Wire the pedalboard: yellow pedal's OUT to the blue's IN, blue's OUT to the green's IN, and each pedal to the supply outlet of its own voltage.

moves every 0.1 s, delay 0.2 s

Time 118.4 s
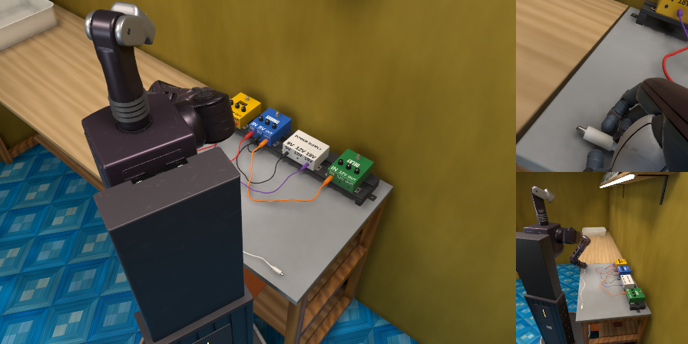C547 R410784504468591528566500575012t514522590i514556591m505537562r492534556l482533550e442692491

Rt500500501
Rt500505501i500496501
hold
R501501500i501495500
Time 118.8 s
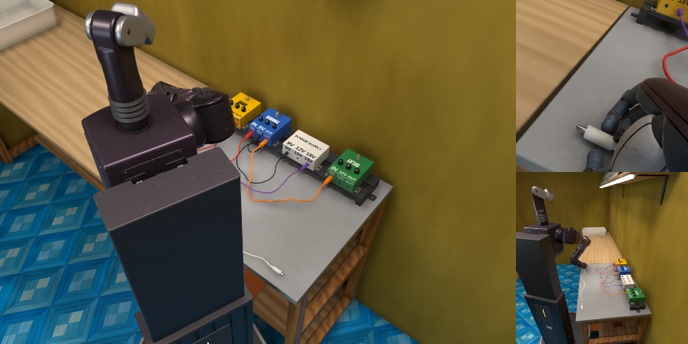C547 R410785504468591528566500575012t514522590i514556591m505537562r492534556l482533550e443692491

R501501500i501495500
R501501500t500502500i501495500
Ri500495500
Rt499500500i500499500
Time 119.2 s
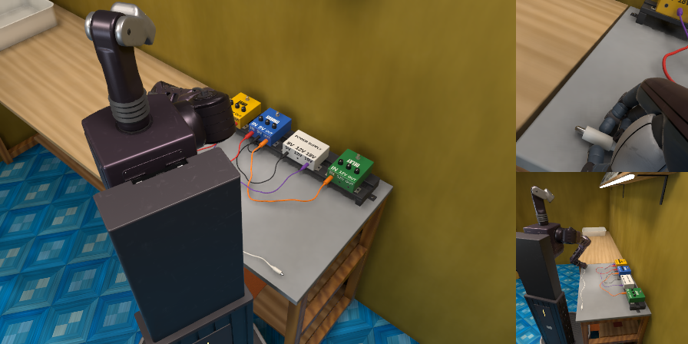C547 R410784504468591527566500575005t515526591i515550592m505537562r492534556l482533550e443692491

Rt499501498i500497498m500500499r500500499
Rt500505497i501494496m500500497r500500497l500500498
Rt501508496i502492495l501500498
Rt500506497i501494497m500500497
